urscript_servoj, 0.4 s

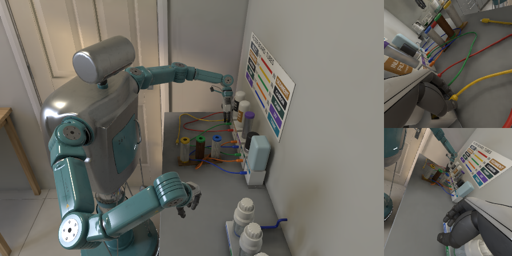R joints 62 50 -27 96 94 -97 -37, 485 -279 223, 0 0 -100, 29 96 0, 27, tips 15 26 125, 21 68 126, 4 68 126. L joints 73 66 -75 50 118 -75 -96, 484 534 48, 5 14 -99, -34 93 11, 8, tips 18 -35 124, 21 -58 126, 5 -57 125. Torso joints 313. Base. Camera 625 -810 928, -20 79 -58, 96 27 3
servoj([1.0882, 0.8685, -0.4671, 1.6674, 1.6324, -1.6900, -0.6460]) # right
rq_move(183) # right
set_thumb([0.015, 0.026, 0.125]) # right
set_index([0.021, 0.068, 0.126]) # right
set_middle([0.004, 0.068, 0.126]) # right
servoj([1.2751, 1.1534, -1.3073, 0.8810, 2.0677, -1.3012, -1.6784]) # left
rq_move(235) # left
set_thumb([0.018, -0.035, 0.124]) # left
set_index([0.021, -0.058, 0.126]) # left
set_middle([0.005, -0.057, 0.125]) # left
set_torso([0.313])
set_base([0.000, 0.000, 0.0000])

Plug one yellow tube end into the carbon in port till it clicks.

servoj([1.0905, 0.8652, -0.4697, 1.6634, 1.6300, -1.6905, -0.6467]) # right
set_thumb([0.015, 0.025, 0.125]) # right
set_middle([0.004, 0.067, 0.125]) # right
servoj([1.2891, 1.1249, -1.3038, 0.8272, 2.0595, -1.3138, -1.6955]) # left
rq_move(255) # left
set_thumb([0.021, -0.072, 0.105]) # left
set_index([0.019, -0.031, 0.111]) # left
set_middle([0.005, -0.042, 0.117]) # left
set_base([0.000, 0.000, 0.0003])
